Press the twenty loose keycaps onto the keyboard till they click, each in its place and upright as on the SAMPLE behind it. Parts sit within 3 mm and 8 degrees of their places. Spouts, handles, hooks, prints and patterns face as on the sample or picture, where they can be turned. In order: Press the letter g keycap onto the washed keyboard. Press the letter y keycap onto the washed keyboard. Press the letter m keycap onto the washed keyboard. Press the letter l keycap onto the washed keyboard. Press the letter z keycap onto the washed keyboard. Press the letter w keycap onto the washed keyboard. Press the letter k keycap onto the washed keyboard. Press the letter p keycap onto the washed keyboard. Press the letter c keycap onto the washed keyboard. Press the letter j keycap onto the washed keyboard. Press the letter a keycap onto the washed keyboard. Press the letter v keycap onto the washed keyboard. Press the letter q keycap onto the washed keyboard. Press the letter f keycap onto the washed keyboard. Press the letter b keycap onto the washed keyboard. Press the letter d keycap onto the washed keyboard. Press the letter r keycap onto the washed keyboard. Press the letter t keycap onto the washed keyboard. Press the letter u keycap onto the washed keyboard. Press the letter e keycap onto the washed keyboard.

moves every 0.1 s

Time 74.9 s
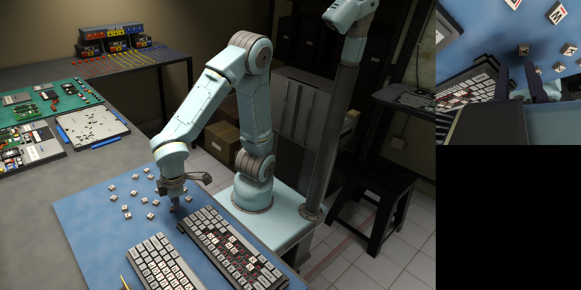C534 R468654398500600499467501594024e518555441

R490507508501513501500
R494504505500508501500
R497502503
R499501501500501500500
hold
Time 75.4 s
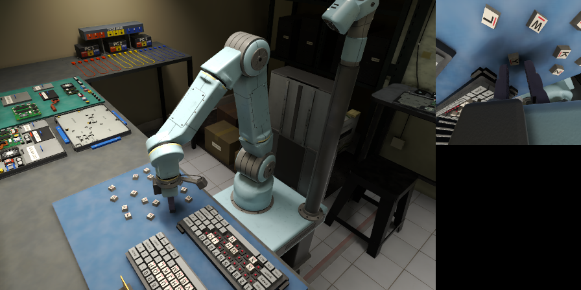C534 R465656401500600500480500598024e517556440

hold
R501505499
R501510500
R500510500
R500506500
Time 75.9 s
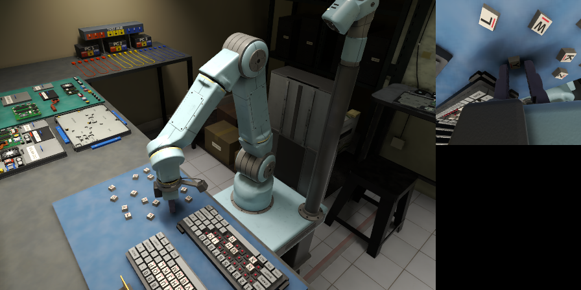C534 R465659401500600500480500598024e515556438

R500503500
R500502500500500500488
hold
hold
hold
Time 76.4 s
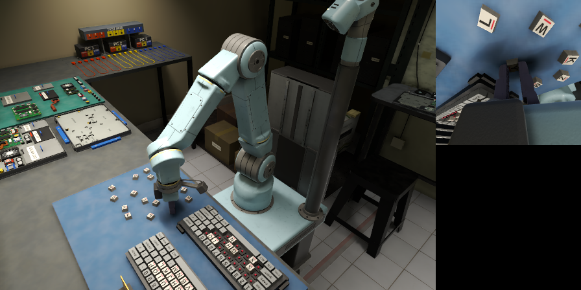C534 R465660401500600500480500598015e515556438

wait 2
R500499500500500500497
R500496500500500500497
R500492500500499500497
R502485498500497500500
R505478496500493500500
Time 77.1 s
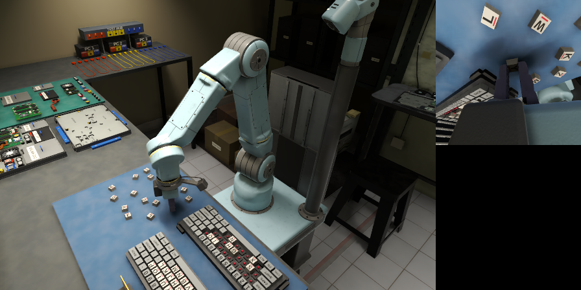C534 R465657400500600500478500598015e517556439

R509477492500487500500
R512481488500481500500
R517487484500475500500
R520492481500471500500
R521496480500470499500
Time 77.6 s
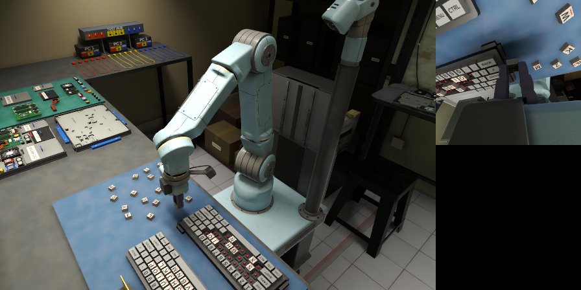C534 R473647393499600500443500582015e522555443

R521499480500469499500
R521500481500469500500
R521501480500469500500
R520500480499469500500
R520500481499469500500
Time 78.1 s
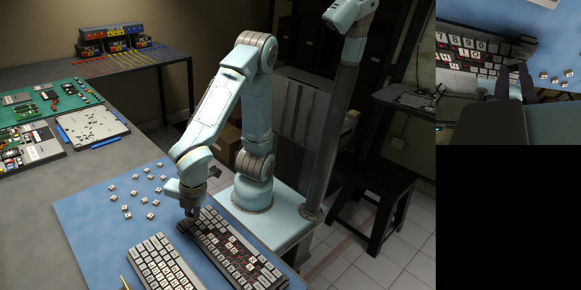C534 R484647382500600500407500536015e523555441

R521500481500469500500
R520500480500469499500
R520500480500469499500
R521500481500469500500
R521502481500470500500
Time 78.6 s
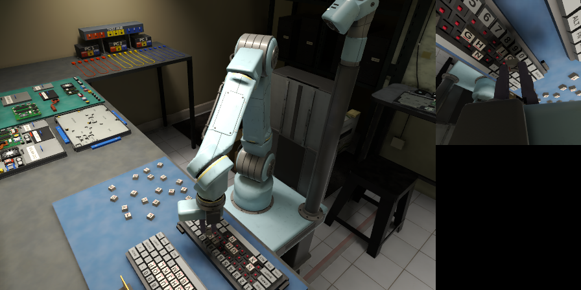C534 R495647371500600500403500478015e523556436

R520503482499472500500
R516506484499475500500
R513508488500481500500
R508508492500487499497
R505505495500492499497
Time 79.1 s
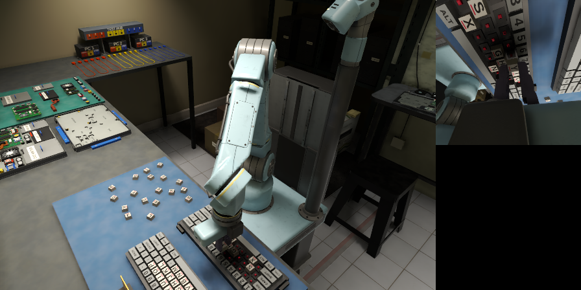C534 R503651364500600500420500440015e522557431

R502502498500497500497
hold
hold
hold
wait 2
R501504501
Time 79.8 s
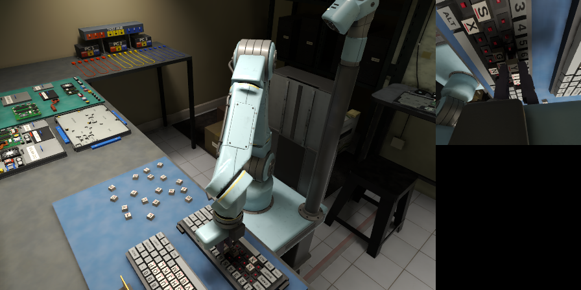C534 R504651363500600500421500438015e521557430

R501508501
R500508500
R500505500500500500497
R500503500500500500497
R500501500500500500510
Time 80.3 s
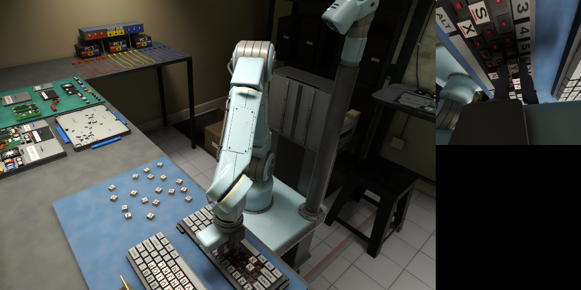C534 R504654363500600500421500438015e521557429

R500501500500500500505
hold
hold
hold
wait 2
R500499500
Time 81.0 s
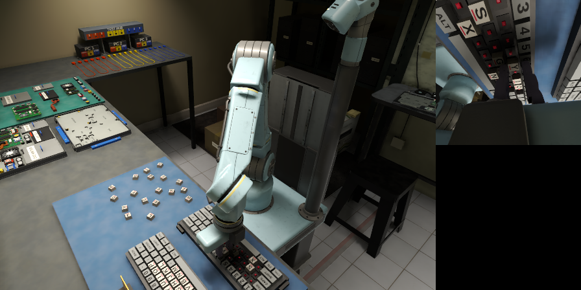C534 R504654363500600500421500438020e521557429

R501498500
R500497500
R499497499500500500480
R496498497
R495500496
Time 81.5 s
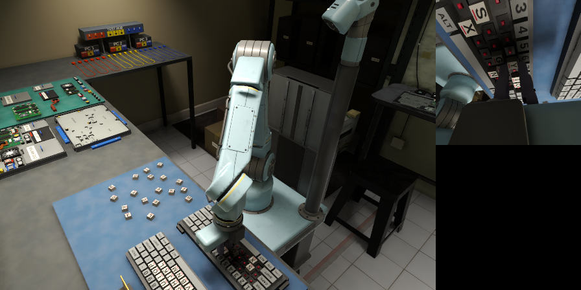C534 R504653363500600500421500438015e521557429

R496503497e501501495
R498505499
R500509500
R500511500
R500512500
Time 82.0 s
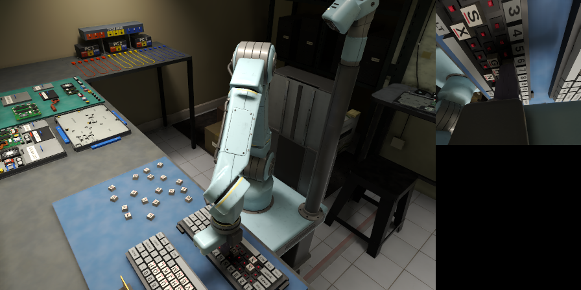C534 R503655362500600500421500438000e521558427

hold
hold
R500500500
R499489501500500500518
R498486505500499500500
R496491510500498500500
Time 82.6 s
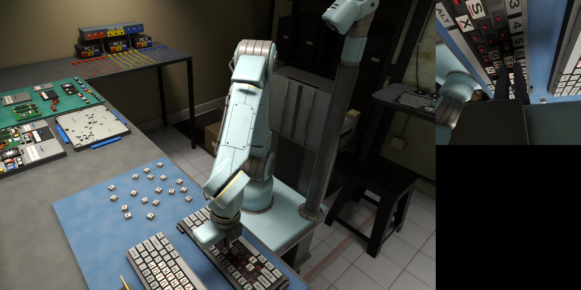C534 R502651364500600500422500437014e522557430

R491497517500497500500
R487498527500496500500
R483499535500495500500
R480500541500494500500
R479500544500494500500
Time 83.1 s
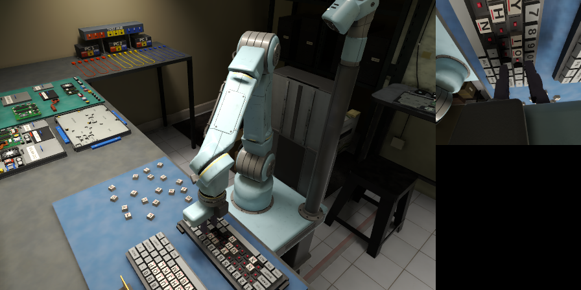C534 R494650381500600500428500431024e525555440

R479500544500494500500
R479501543500494500500
R479503543500493500500
R480507543501493500500
R481509540501494500500
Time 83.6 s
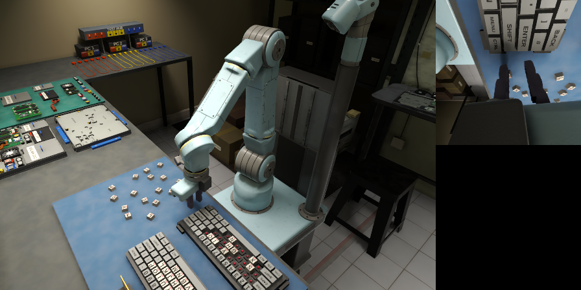C534 R483652405500600500437500423024e529554451

R483510535500495500500
R487509527500496500500
R491507518
R494505511500499500500
R498503505500499500500
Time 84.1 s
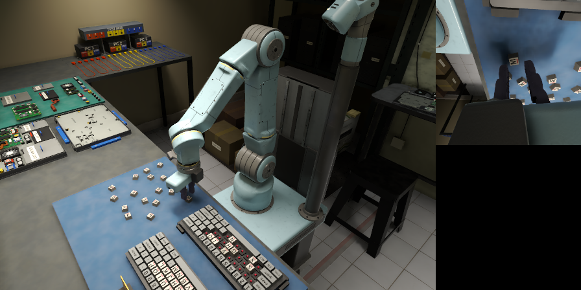C534 R477656416500600500441500419024e529554453

hold
hold
R500505500
R500509499
R499509499
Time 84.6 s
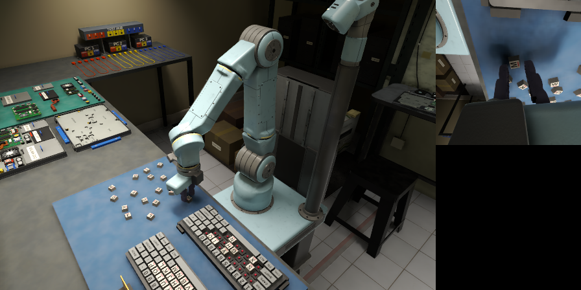C534 R477659416500600500441500419024e527554451

R500506500
R500504500
R500502500500500500488
hold
hold
hold
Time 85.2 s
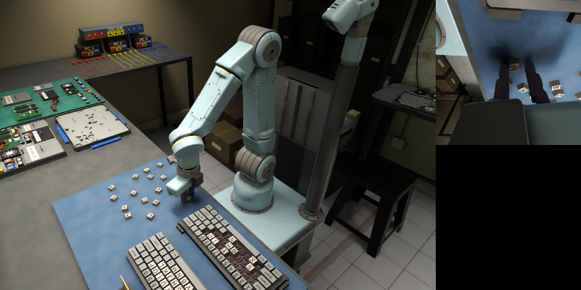C534 R477660416500600500441500419024e526554450

hold
hold
hold
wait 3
R500499500
R500496500
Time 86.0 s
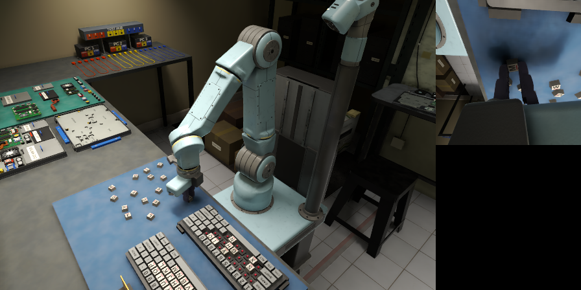C534 R477660416500600500441500419015e526554450

R500492500
R501485499500503500500
R502479497500507500500
R504478494500514500500
R505481491500521500500
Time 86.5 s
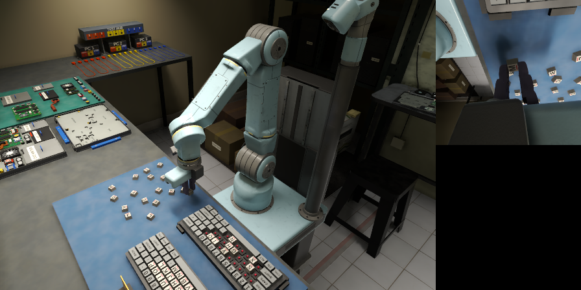C534 R478650414500600500429500429015e531554455

R507486488501526500500
R508491486501531500500
R509497486500533500500
R509500487500533500500
R509500486500533500500
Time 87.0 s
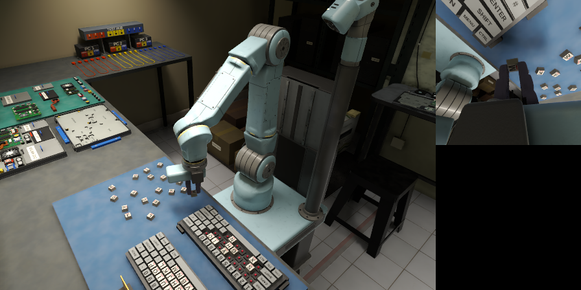C534 R483647407500600500402500480015e533554455

R509500485500533500500
R509500486500533500500
R509500486500533500500
R509500486500534500500
R509500486500533500500
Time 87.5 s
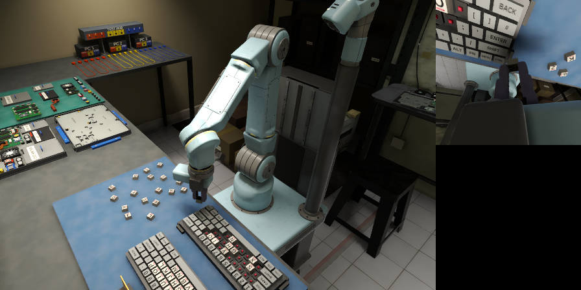C534 R487647400500600500407500535015e532554453

R509500486500533500500
R509500486501533500500
R508500486501534500500
R508501486500534500500
R509500486500533500500
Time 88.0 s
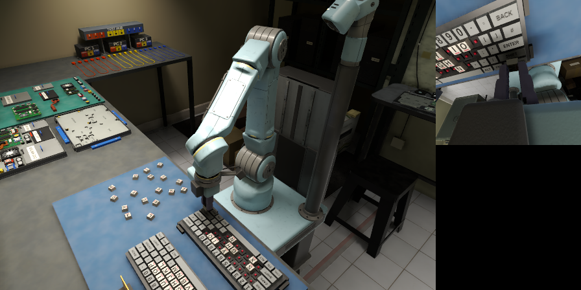C534 R492647391500600500450500587015e530554450

R509500485500533500500
R509500485500534500500
R509500486500534500500
R509500486500533500500
R508500486500533500500
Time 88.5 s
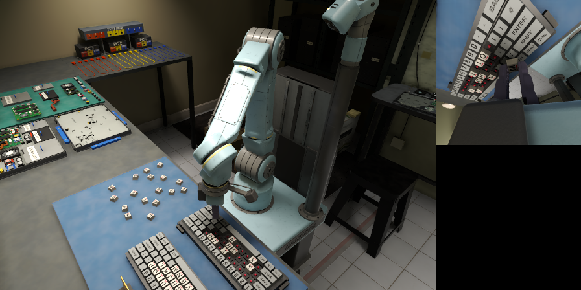C534 R497647383500600500511500599015e528554446

R509500486500533500500
R509500486500533500500
R509502486500533501500
R508504487500531500500
R507506489500527500500
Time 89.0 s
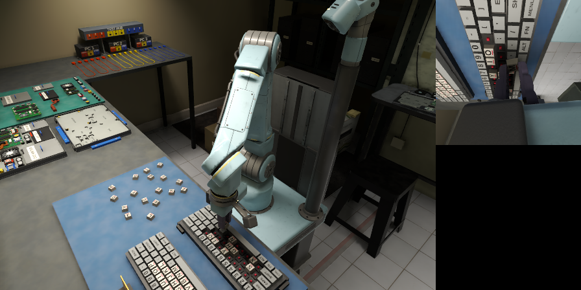C534 R502648376500600500565500576015e526555442

R505508491500521500500
R504507494500514500500
R502505497500509500500
R501502499
R500500500500501500500
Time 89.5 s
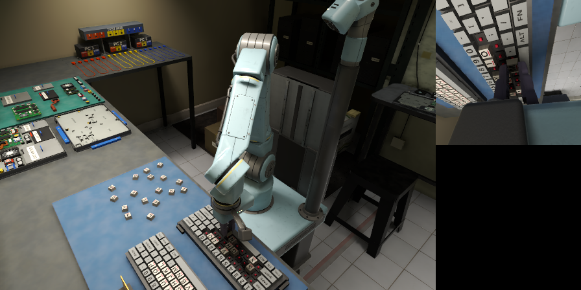C534 R503651374500600500578500562015e524555438

R500500500
hold
hold
R500504500
R500507500
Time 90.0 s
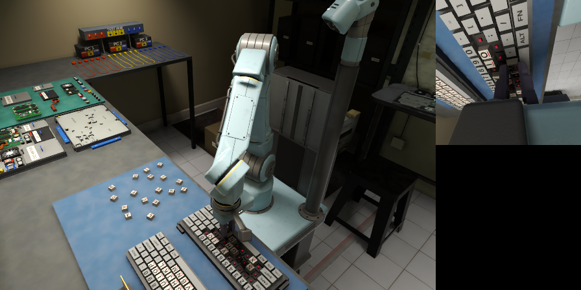C534 R503652374500600500579500562015e524555438

R500507500
R500505500
R500504500
R500502500499500500505
hold
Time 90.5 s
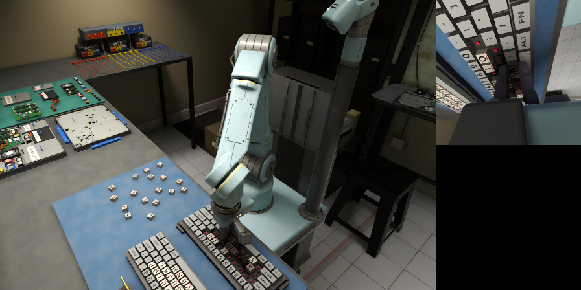C534 R503654374500600500579500562019e523555437

R500500500500500500500
hold
hold
R499499500
R499498499
R500497500
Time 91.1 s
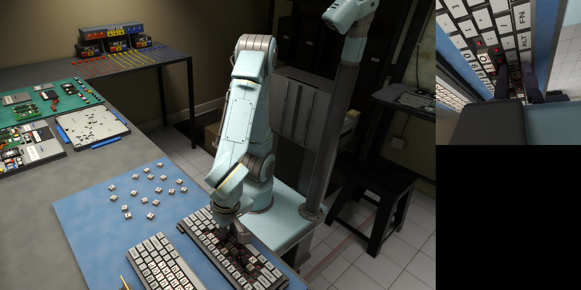C534 R503654373500600500579500562020e523555437

R501497501500500500480
R503498503
R505500504
R504502503
R502505501
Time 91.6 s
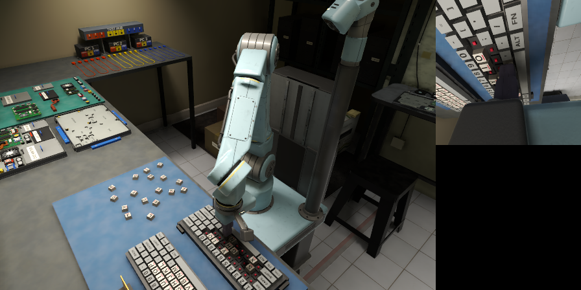C534 R505653375500600500579500562000e524555438

R500509500
R500511500
R500511500
hold
hold
R500499500
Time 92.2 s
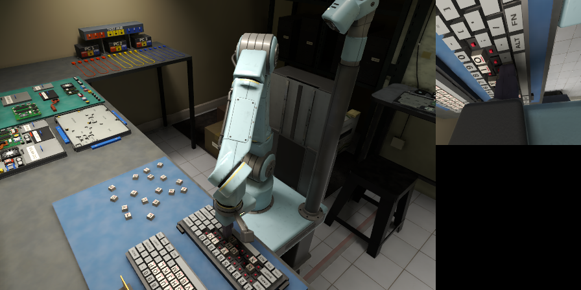C534 R505655375500600500579500562000e524555438

R499489501501500500518
R496487502500499500500
R490492503500498500500
R480497506500496500500
R472498510500494500500
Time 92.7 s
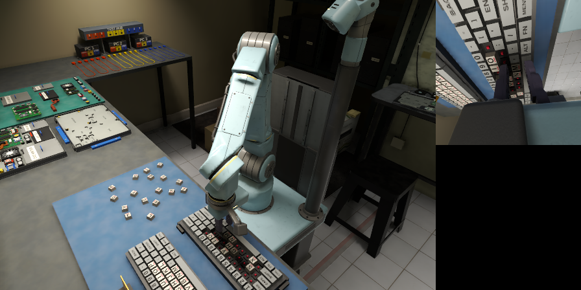C534 R499650377500600500576500566024e524555440

R463498512500493500500
R457499514500492500500
R453500515500491500500
R454501515500491500500
R454502515500491500500
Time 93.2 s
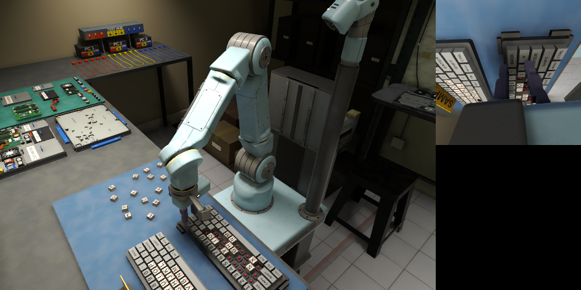C534 R477650384500600500565500576024e518556439

R455503515500491500500
R454507515500491500500
R457509514500492500500
R463510512500493501500
R472510509500494501500
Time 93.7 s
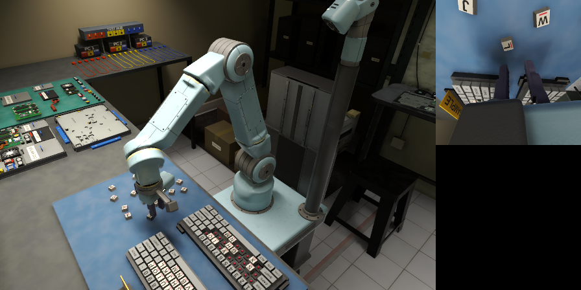C534 R452654392500600500552500586024e506559436

R481508506500496500500
R488505504500498500500
hold
R499500500
R500500500
hold
R500501500
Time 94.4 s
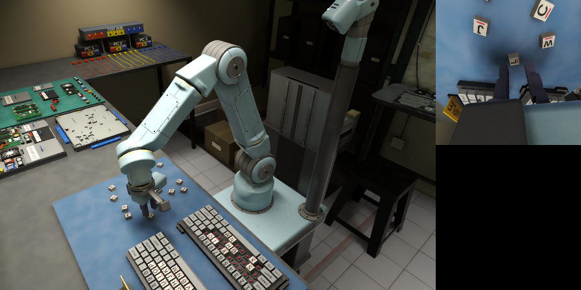C534 R448656394500600500549500587024e502560435

R500505500
R501509500
R501509500
R500507500
hold
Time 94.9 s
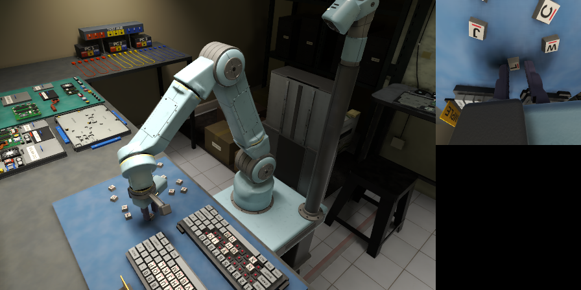C534 R448659394500600500549500587024e500561434

R500501500
R500500500500500500488
hold
hold
hold
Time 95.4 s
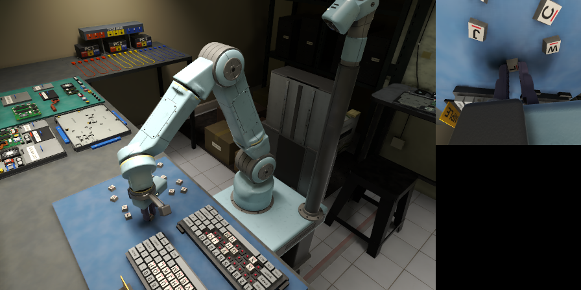C534 R448660394500600500549500587015e500561434

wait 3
R500497500
R501492499
R505484498500501500500
R510478496500503500500
R519478493500505500500
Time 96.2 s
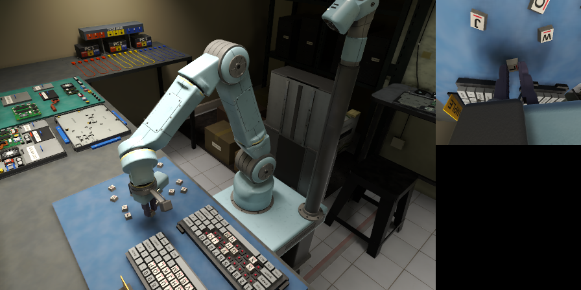C534 R450654393500600500551500586015e504559436

R528481490500507500500
R538487486500509500500
R544492484500510500500
R547496483500511500500
R547499483500511500500
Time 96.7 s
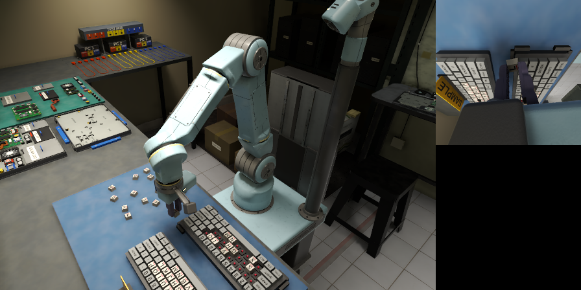C534 R471647385500600500565500576015e517556439

R546502483500511500500
R544504484500510500500
R537506487500508500500
R529508489500507499500
R519507493500505499500
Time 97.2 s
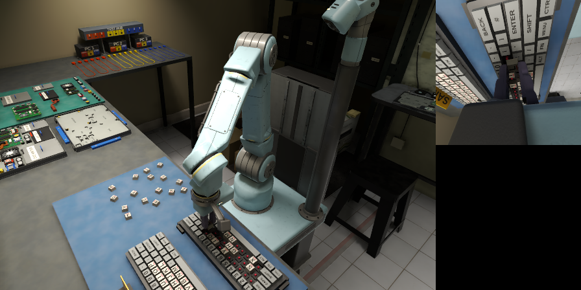C534 R492650377500600500577500564015e522555439

R511505496500503500500
R505502498
hold
R500500500
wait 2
R500504500
